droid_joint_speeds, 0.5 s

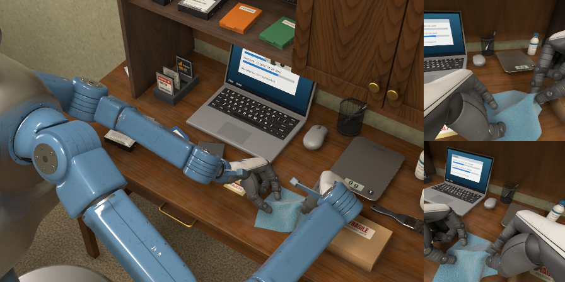R joints -26 59 29 100 92 -63 -10, 539 -617 830, -5 41 -91, 100 9 -1, 0, tips 21 55 177, 23 75 179, 9 64 89, -14 61 79, -32 59 72. L joints 51 -18 -92 77 7 -72 119, 532 -510 782, 4 -56 -83, -100 -9 1, 18, tips 21 -39 177, 22 -95 178, 9 -61 105, -14 -57 94, -30 -56 85. Torso joints 355. Camera -465 -1047 2204, 56 42 -72, 58 -82 -3

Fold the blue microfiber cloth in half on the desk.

[0.00, 0.00, 0.00, 0.00, 0.00, 0.00, 0.00, 1.00, 0.000, 0.000, 0.000, 0.000, 0.000, 0.000, 0.000, 0.000, 0.000, 0.000, 0.000, 0.000, 0.000, 0.000, 0.000, 0.00, 0.00, 0.00, 0.00, 0.00, 0.00, 0.00, 0.95, -0.001, -0.012, 0.000, 0.001, 0.017, 0.000, 0.000, 0.000, 0.000, 0.000, 0.000, 0.000, 0.000, 0.000, 0.000, 0.000]
